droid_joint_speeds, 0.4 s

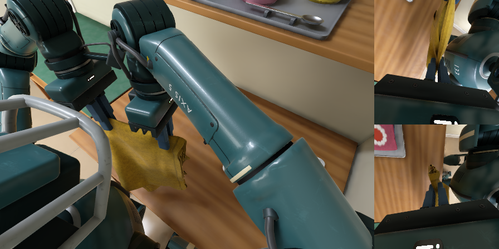R joints 161 22 -109 94 -22 108 148, 258 -90 1164, -12 -11 -99, -98 -13 13, 8. L joints 129 28 -66 102 143 -101 14, 238 42 1161, -9 -27 -96, -98 -14 13, 7. Torso joints 251. Base. Camera 105 -229 1492, 51 30 -81, 49 -87 -1

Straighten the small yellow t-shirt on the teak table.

[0.00, 0.00, 0.00, 0.00, 0.00, 0.00, 0.00, 0.93, 0.00, -0.01, 0.00, -0.01, 0.01, -0.01, 0.00, 0.96, 0.000, 0.000, 0.000, 0.000]
